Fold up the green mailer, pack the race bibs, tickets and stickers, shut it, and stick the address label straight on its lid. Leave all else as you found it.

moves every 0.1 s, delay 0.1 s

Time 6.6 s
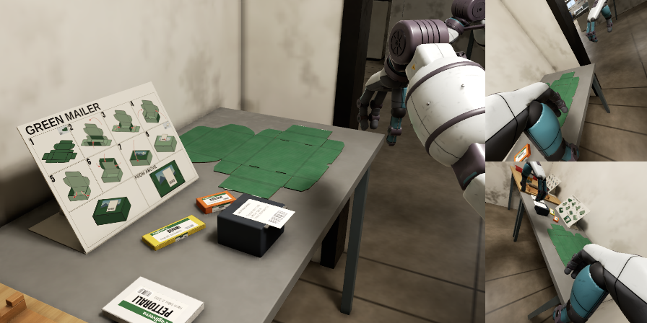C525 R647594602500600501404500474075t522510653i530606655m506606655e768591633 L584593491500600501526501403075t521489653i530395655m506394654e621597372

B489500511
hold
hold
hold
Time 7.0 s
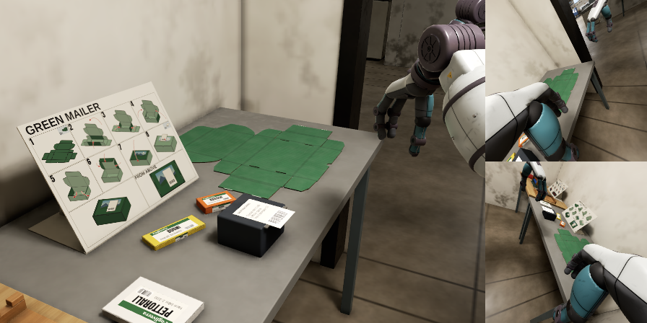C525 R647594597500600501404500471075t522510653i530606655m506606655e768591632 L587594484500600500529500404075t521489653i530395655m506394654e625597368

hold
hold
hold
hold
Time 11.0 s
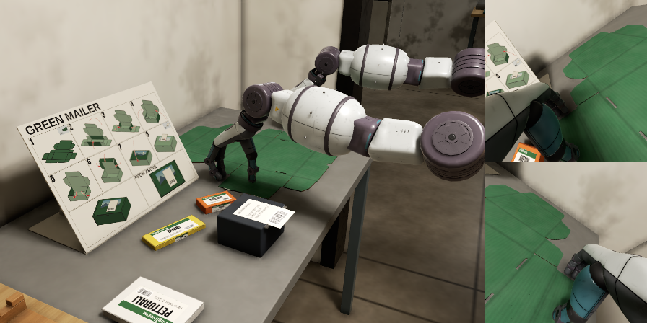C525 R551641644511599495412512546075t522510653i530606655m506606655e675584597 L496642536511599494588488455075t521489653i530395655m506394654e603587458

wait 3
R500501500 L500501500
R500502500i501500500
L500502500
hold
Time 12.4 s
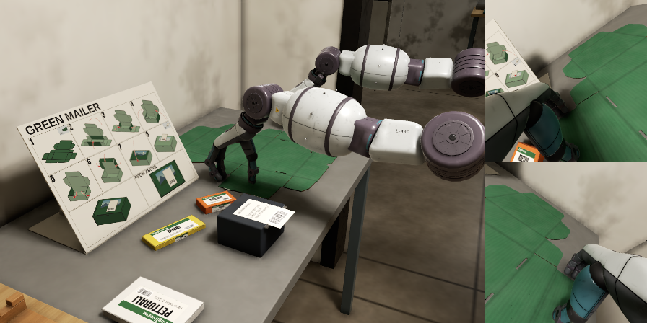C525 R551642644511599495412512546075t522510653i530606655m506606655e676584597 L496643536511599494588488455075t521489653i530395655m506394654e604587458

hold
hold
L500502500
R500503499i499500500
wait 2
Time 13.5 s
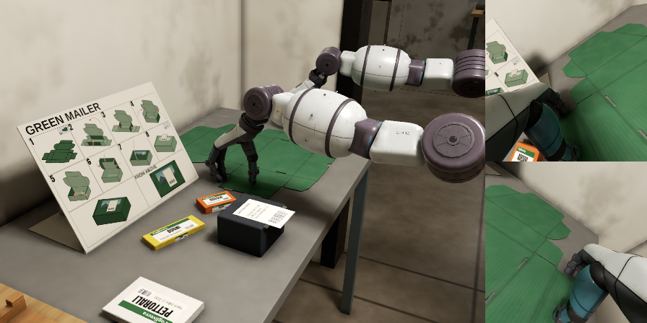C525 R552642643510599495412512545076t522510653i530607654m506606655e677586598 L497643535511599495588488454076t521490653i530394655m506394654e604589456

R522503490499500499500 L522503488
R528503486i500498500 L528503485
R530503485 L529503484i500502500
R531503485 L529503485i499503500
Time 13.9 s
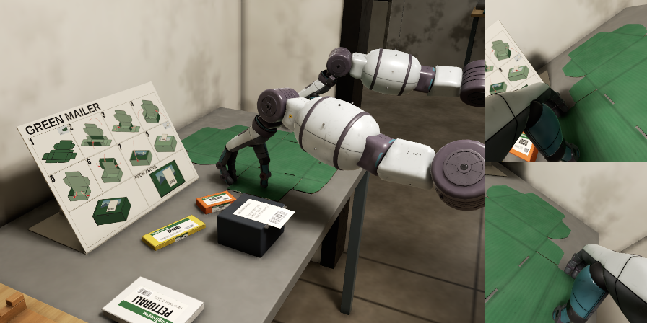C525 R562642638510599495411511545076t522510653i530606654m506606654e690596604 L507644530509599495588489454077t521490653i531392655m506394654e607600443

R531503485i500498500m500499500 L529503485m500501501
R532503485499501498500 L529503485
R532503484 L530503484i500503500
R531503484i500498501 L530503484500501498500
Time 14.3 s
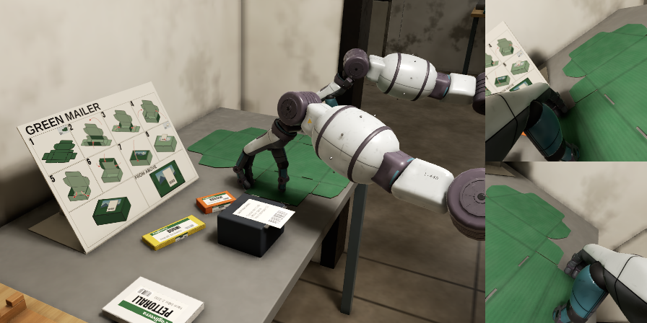C525 R574642632510599495412511546076t521510653i530606654m506606654e704605608 L519643524509599495588490454075t521490653i530394655m506394655e611608431

R531503484 L529504484
R531503484 L529504485
R532504485 L529503485
R531504485 L530503485
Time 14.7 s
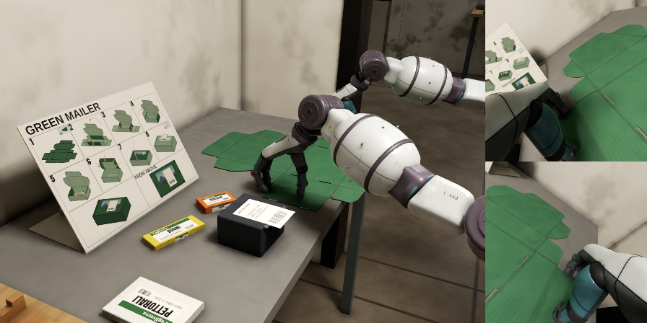C525 R587642626510599495412511546075t522510653i530606655m506605654e716611611 L531643518509599495588490454075t521490653i530395655m506394655e616613421

R530504485 L529503485
R526503487i499498500 L524504488
R520504490 L518503491
R514504493499501498500i499498499 L513503494
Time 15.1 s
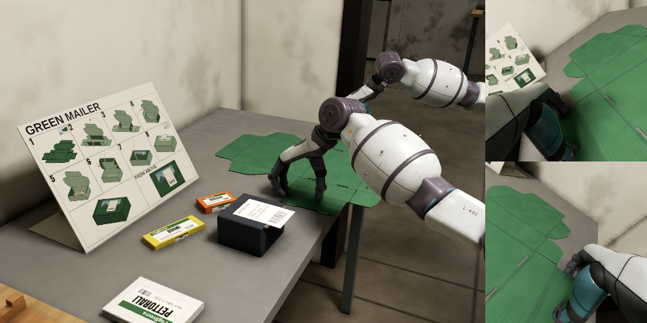C525 R596642621510599495412511546075t521510653i530606655m506605654e724613612 L540643514509599495588490454075t521490653i530395655m506394655e619617414

R510503495 L509503495i500500499m499500500
R506503497 L505503497i500499500
Ri500499500m500501500
R501503500499500499500i501499500
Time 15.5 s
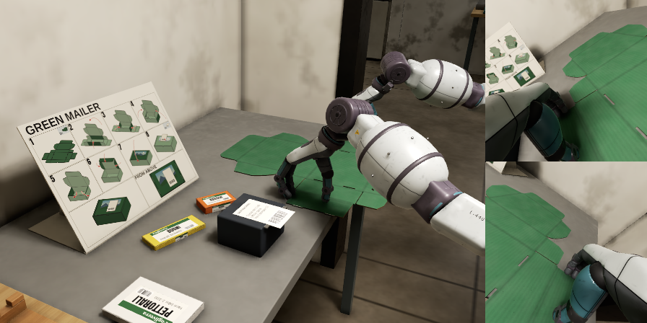C525 R600642619511599495412512547075t521510653i529605654m506606654e728615613 L543643512509599495588489453076t521490653i530394654m505393654e621618411

Lm500501500
R500502500t500499500i501501500m500502500 L499502500
R497496501t500496500i500505500m500506500 L498496501
R493489499t500492500i500510500m500510500 L499489502500500500500
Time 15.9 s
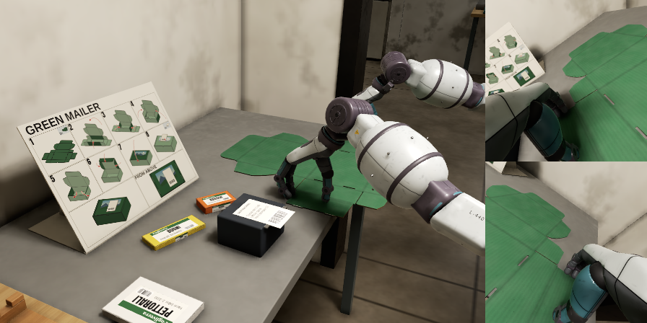C525 R600642620511599494412512547078t521509653i530606654m506608654e728614613 L543643512510599495588489453076t521490653i530394654m506394654e620617411

R484485487499500502500t500490500i500513500m500511500 L513483504504500504500
R477486472498500504500t500491500 L531482504508501510500
R472491460497500506500i500504500 L548486504511501514500
R470493455497501507500 L557488504513501516500
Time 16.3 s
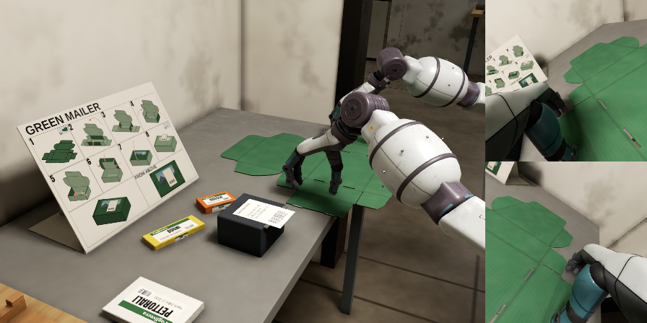C525 R591636610506599491412510546100t521498653i530618654m506618654e720615609 L552636515498600504588504452075t521490653i530394655m506394654e626622404

R469497453498501507500 L561492505514501516500
R469498454498500507500e477508480 L561492506514502517500e544525467
R468497454497500507500 L561493506514502517500e547525471
R469498455497500507500 L561493506514502517500e551526476
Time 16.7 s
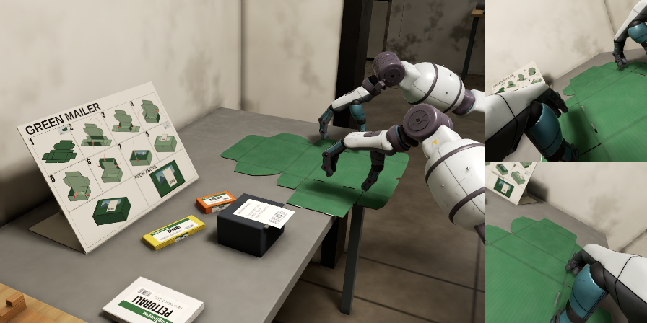C525 R578635591497599488412503547101t521497653i530618654m506619654e711619600 L576632518475594523583533454075t521490653i530394655m506394654e644632391

R473503459498500506500 L561494506514502517500e558528481
R479509466499500504500 L558496506513501516500e561527485
R486515477499501502500 L546508507510501512500
R492518486 L531521508506501508500
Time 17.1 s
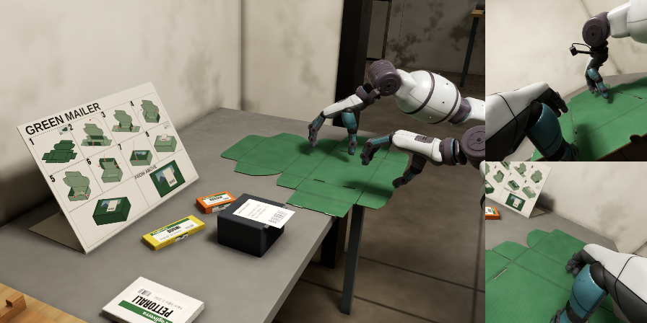C525 R569638577491599485412499547101t521497653i530618654m506619654e704622592 L597631521456581538572557461075t522490653i530394655m506394654e666643385

R496517494 L516530508503501504500
R499512498 L508532507
R500505500 L504527505
L504521503e511504501
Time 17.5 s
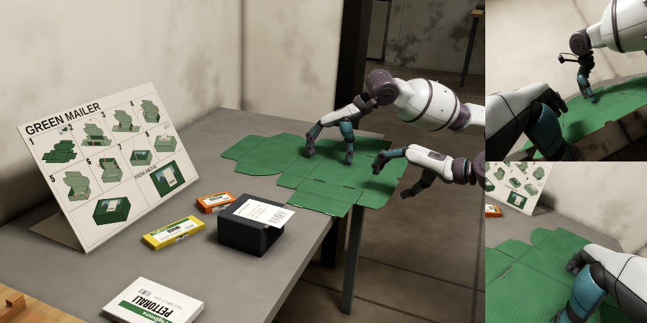C525 R568642575491598485412499548101t521497653i530618654m506619654e705624590 L602642524454579541570561462075t522490653i530394655m506394654e678647386

L502512502e504501500
Rm500499501
hold
hold
R500503500
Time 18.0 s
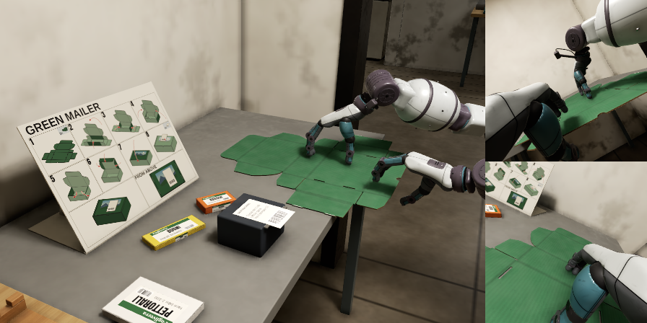C525 R568642575490598486412498548101t521497653i530618654m506619654e705624590 L602645524454579541570561462075t522490653i530394655m506394654e679647385

R500505500
R500508500
R500511500
R500512500
R500512500
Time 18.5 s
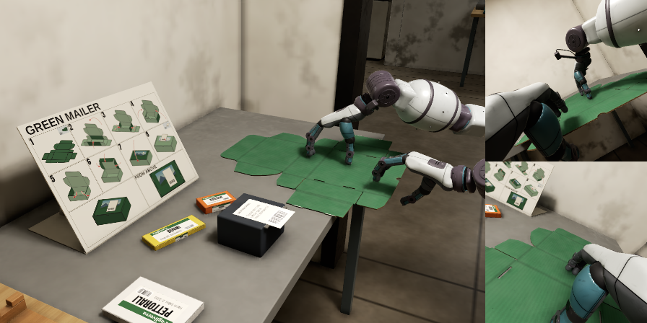C525 R568642575489598486412497548101t521497653i530618654m506618654e705624590 L602645524454579541570561462075t522490653i530394655m506394654e679647385

hold
hold
R500513500 L494500503
R500514500t500501500 L489500506
R500515500m499500502 L483500509
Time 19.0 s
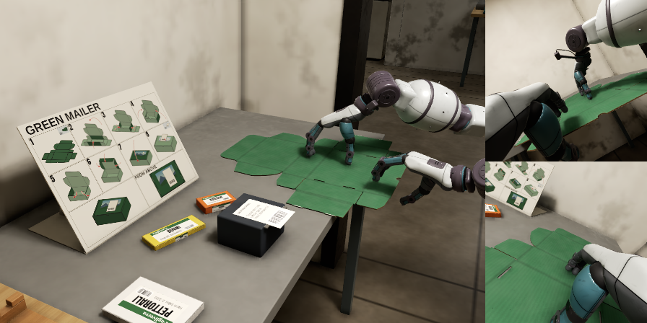C525 R568642576489598486412497548101t521497653i530618654m506618654e705624590 L601645525454579541570561462075t522490653i530394655m506394654e678647387

L481500511
R501516500 L481495510500500499500
Rt500502501 L484491509500501498500
L487484506500501496500e475492504
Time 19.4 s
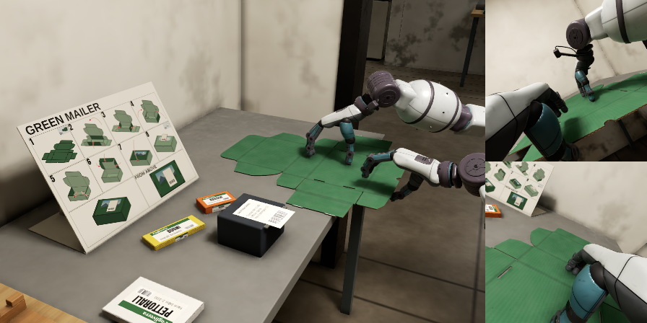C525 R568642575489598487412497547101t521497653i530618654m506618654e705624590 L594643528455579541570560462077t521492653i530394655m506394654e672647391

R500516500 L489479505500502495500e471490503
L486474506499501494500t500495500e466488508
Rm499499502 L482472509497500493500t500492500
L475473514496500492500t500491500
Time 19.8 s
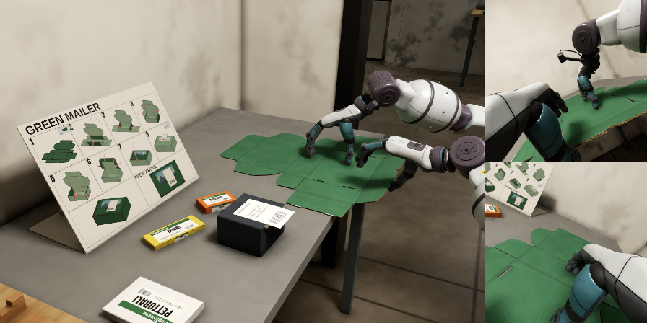C525 R568642575489599487412497548100t522498654i530618654m506619654e705624590 L590633530462583540574554460081t521495653i530394655m506394654e659643394

Rt499500500 L470480517495500491500t500490500
L465488519495500490500t501490501
L463495519495500490500t501490501e462483530
Rm499499501 L466503518496501490500t501490501
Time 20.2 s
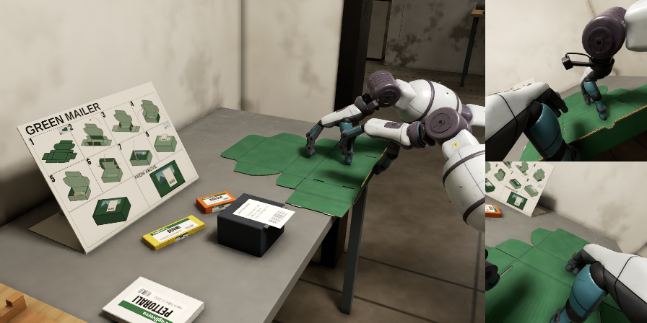C525 R568642575489599487412497548100t522498654i530618654m506619655e705624590 L579628537473590535580541457077t521492653i530394655m506394654e644637406

L470509516497501491500t501490500
L476510512498501493500
Rt499500499 L482509508499500495500
L489506505
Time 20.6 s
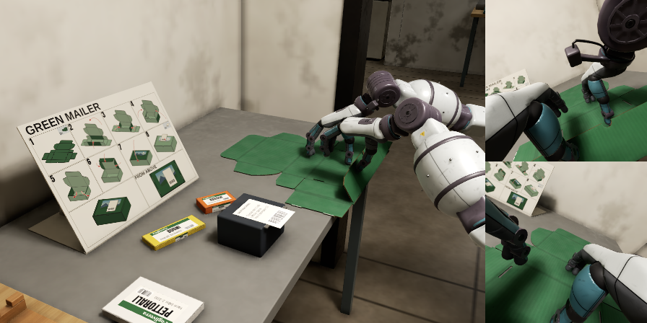C525 R567642575489599487412497548100t522498653i530618654m506618655e705624590 L570631541484593532584530454075t522489653i530394655m506394654e637633412

L495503502
Rt499500500 L503497494500500499500
L509493485499500498500
L516495474499500497500t500496500
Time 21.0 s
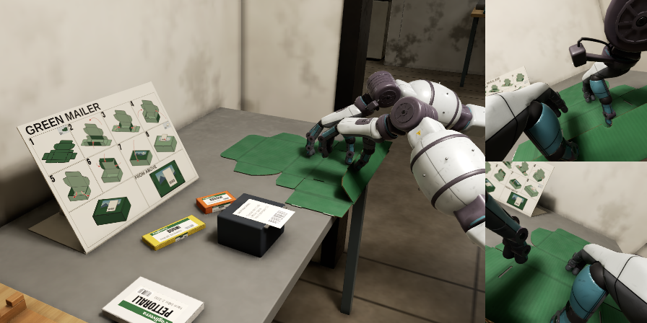C525 R567642575489598487412496547100t522498653i530618654m506618654e705624590 L572629539486594531584528454070t523485653i530394655m506394654e637633411

L519501465498500497500t499499500e508497465
L518508460499500499500t498501500e515498455
L512512459501500503500t498502500e521499449
L503515459505500508500t499504500
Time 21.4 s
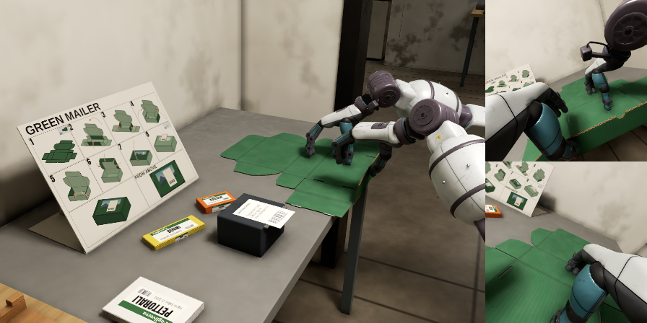C525 R567642575489598487412496547101t522497653i530618654m506618654e705624590 L579631524486594531584528454070t521485653i530394655m506394654e642632394

L493513462507500513500t500505500
L480508478507500510500
L471503496504501505500
R500517501m500499501 L465497513502501499500
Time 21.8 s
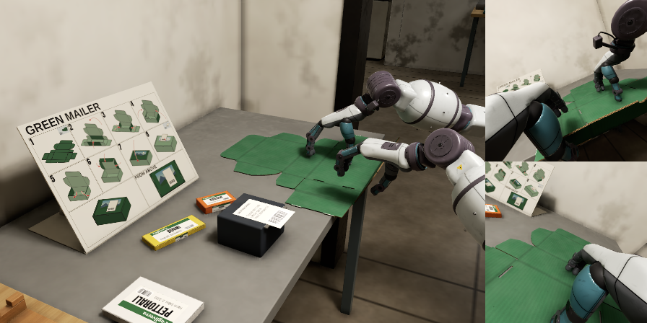C525 R568642575489598487412496548100t521498653i530618654m505619654e705625590 L573633514474588539580543457075t521489653i530394655m506394654e650632381

L466495522500501497500
L474495530e475497532
Rt498501501 L484496536e482502536
L497497540499499500500e489507540
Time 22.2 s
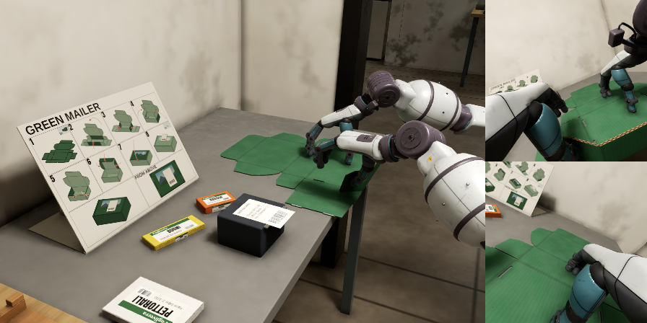C525 R567642575489599487412497548101t522497653i530618654m506618654e705624590 L563631524477589539580540456077t521491653i530394655m505394654e641631393

L508499540497499499500
L517502534495498498500t501498500
L521504526493498498500
L524507519492498497500t502498500
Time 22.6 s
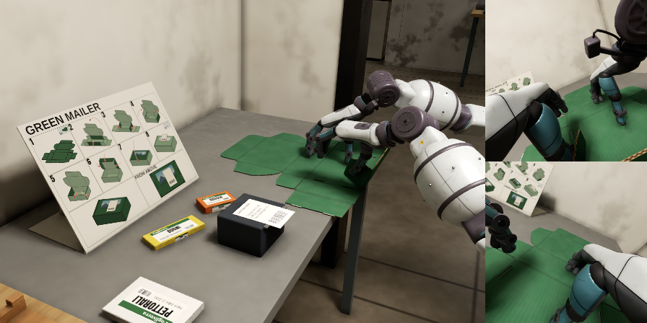C525 R567642576489599487412497548100t522498654i530618654m506618654e705624590 L569631538478592533582536455075t520490653i530394655m506394654e639634408

L523508514491498497500
L520508510492498497500
Rt498500499m499499502 L515507508494498497500
L507505504t501501500
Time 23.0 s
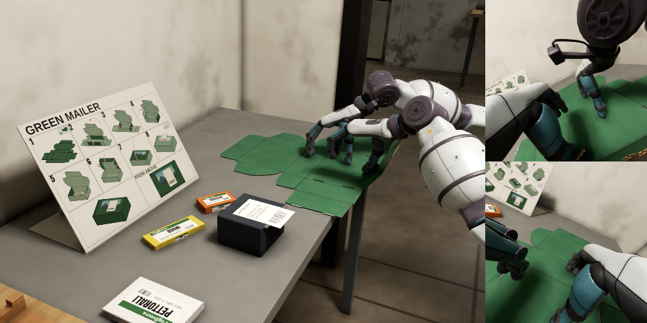C525 R567642576489599487412497548100t522498654i530618654m506618654e705624590 L578633541481595523584528454073t521488653i530394655m506394654e639636416

hold
L498502501499500499500t501502500
R501517500498499498500m499500502
hold
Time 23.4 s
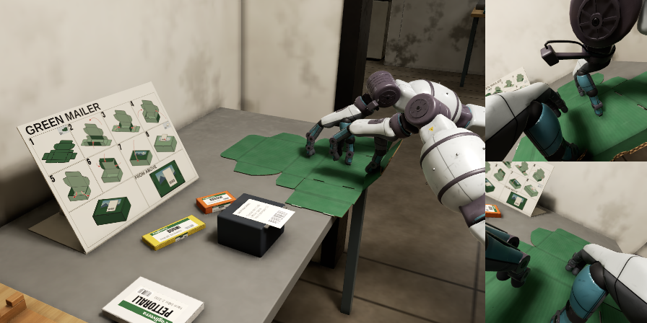C525 R567642575489598487412496548100t521497653i530618654m506618654e705624590 L579633541482596522585527454074t522488653i530394655m506394654e639636417

Lt500502500
Lt500502500
hold
L498503502t500502500
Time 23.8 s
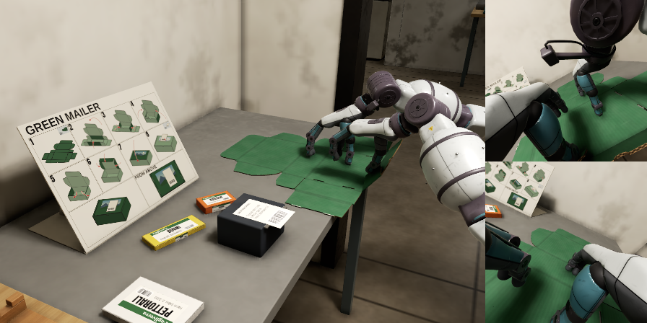C525 R568642575489598487412496547100t522498653i530618654m505618655e705624590 L579633542482596522585526454075t522489653i530394655m506394654e638635417

Rt497501500m500499501 L497504502
L496504502t499502500
hold
hold
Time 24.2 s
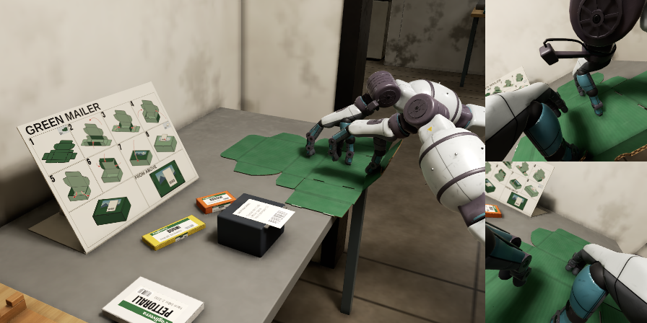C525 R568642575489598487412496547100t522498653i530618654m506618654e705624590 L578634542482596522585526454076t522491653i530394655m506394654e638635417

hold
L491499497503501501500
L482495492505501502500e497496483
L473492486508502503500e497493475
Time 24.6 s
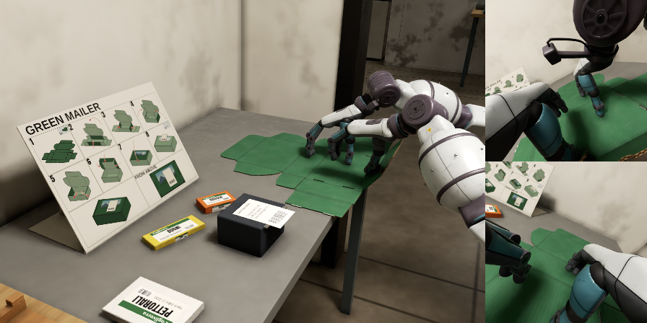C525 R568642575489598487412496547100t522498653i530618654m506619654e705624590 L575633540481595525584529454076t521491653i530394655m506394654e638635414

Rm500499501 L469491482510502503500t500500501
L472494473510503503500t500499500
L478498465508502504500
Rt497501501m500499502 L485501466506501504500
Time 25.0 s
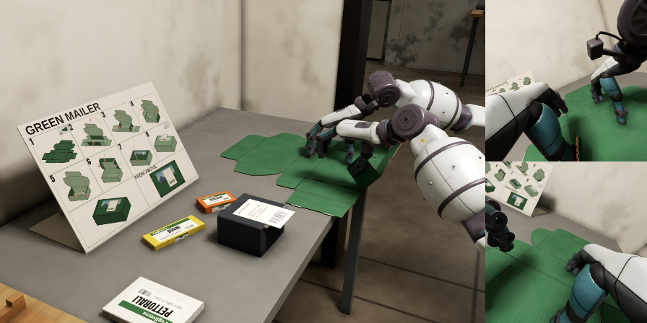C525 R567642575489598486412497547100t522498653i530618654m506618654e705624590 L565629530477590537581539456076t521490653i530394655m506394654e639632400

L490503473504501503500
L495503486
hold
Rt499501500i500497501m500499501
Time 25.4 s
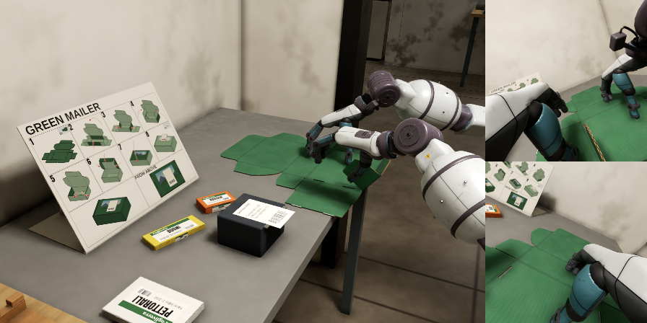C525 R568642575489598486412497548100t522498654i530618654m506618655e705624590 L563629523475588541579543457075t521490653i530394655m505394654e642631391

Rt500507501i500494501m500497500
R501516500t500513501i500490501m500495500 L497502501500499499500t500502500i500498500m500498500
R501511500t500516501i500490501m500494500 L494500501497494494500t500505500i500495500m500495500
R503504499t500514501i500494501 L489497502494488489500t500508500i500492500m500491500e484499528
